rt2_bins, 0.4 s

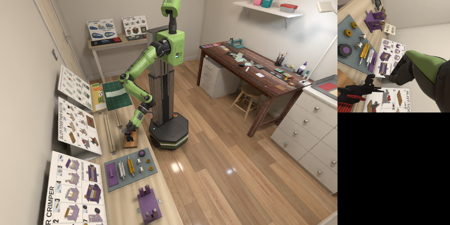R 393 -668 197, -37 -67 -64, 78 -60 17, 0, tips 15 39 124, 17 51 126, 6 45 63, -10 43 56. Base. Camera 1038 -883 940, -55 47 -69, 65 76 0

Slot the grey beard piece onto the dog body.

0 128 127 105 128 128 128 254 128 128 128 128 128 128 128 128 128 128 128 128 128 128 128
